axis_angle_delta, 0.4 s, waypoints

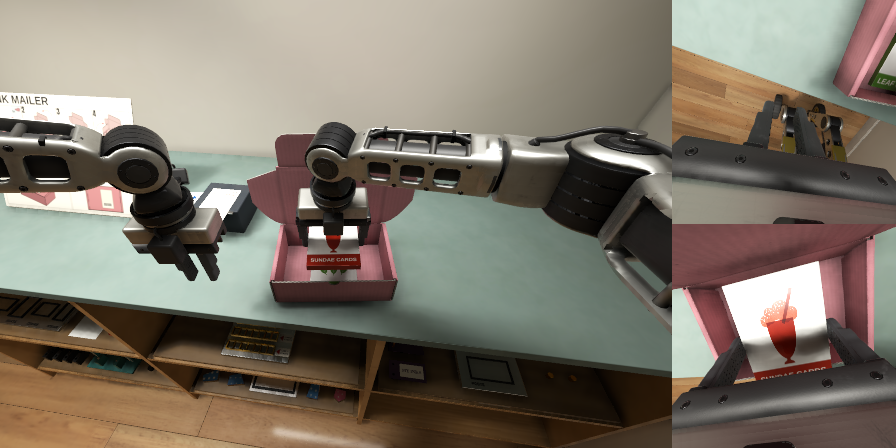R 483 9 913, 17 1 -99, 3 -100 0, 97. L 388 223 933, 0 0 -100, 1 -100 0, 26. Base. Head 0 44. Camera 122 1 1297, 72 1 -69, 1 -100 0

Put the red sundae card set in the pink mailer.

right position: 0.7 0.0 -5.2; rotation: 0.04 -0.91 0.42 0.1; gripper: 8.6
left position: 0.0 0.0 0.0
